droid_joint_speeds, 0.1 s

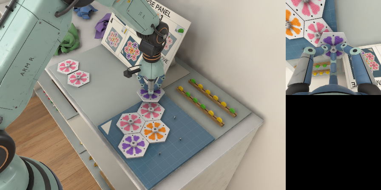R joints -10 37 97 -1 39 -40, 505 94 86, 0 1 -100, 63 77 1, 15, tips 0 -15 146, 13 8 147, -14 8 146. Torso joints 291. Base. Camera 74 -425 776, 41 54 -73, 79 -61 -1

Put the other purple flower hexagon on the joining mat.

[0.45, -0.05, 0.07, 0.00, -0.06, -0.73, 1.00, 0.000, 0.000, 0.000, 0.000, 0.000, 0.000, 0.000, 0.000, 0.000, 0.000, 0.000, 0.000, 0.00]
